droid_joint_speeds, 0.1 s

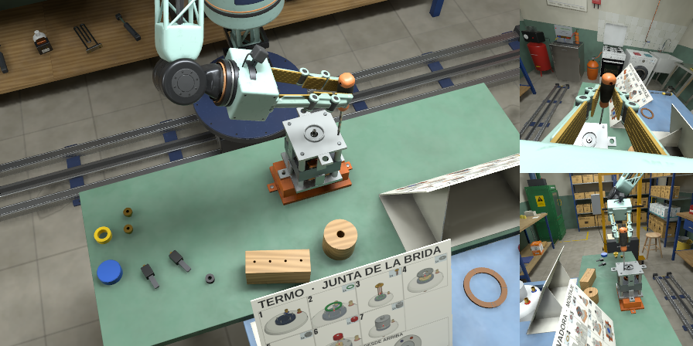R joints 23 49 92 62 84 37, 837 -20 375, 7 92 -38, 100 -7 1, 33. Torso joints 235. Base. Camera 1534 -377 1286, -52 14 -85, 30 95 -3

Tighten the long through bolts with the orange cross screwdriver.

[-0.03, 0.06, -0.13, -0.04, -0.01, 0.04, 1.00, 0.000, 0.000, 0.000, 0.00]
